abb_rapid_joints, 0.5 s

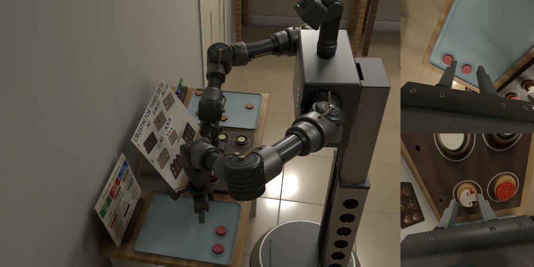R joints 89 -18 -110 76 -71 4 99, 445 106 72, 0 0 -100, -100 8 0, 42. L joints 107 56 -121 114 -71 1 -19, 451 396 135, 0 0 -100, 25 -97 0, 42. Torso joints 860. Base. Camera 275 1379 1346, 12 -75 -65, -99 -12 -5
T_ROB_R: MoveAbsJ [89.4,-17.7,-109.7,76.2,-70.8,3.9,99.1], vmax, fine, tool0;
T_ROB_R: g_MoveTo 41.9;
T_ROB_L: MoveAbsJ [106.6,55.7,-121.0,114.4,-70.6,1.3,-19.1], vmax, fine, tool0;
T_ROB_L: g_MoveTo 42.2;
Set_torso [860.2];
Set_base [0.0,0.0,0.0];

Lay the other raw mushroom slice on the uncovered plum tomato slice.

T_ROB_R: MoveAbsJ [93.9,0.4,-113.3,95.8,-66.7,1.4,77.8], vmax, fine, tool0;
T_ROB_L: MoveAbsJ [106.1,55.8,-121.1,114.2,-70.2,0.8,-19.4], vmax, fine, tool0;
Set_torso [864.1];
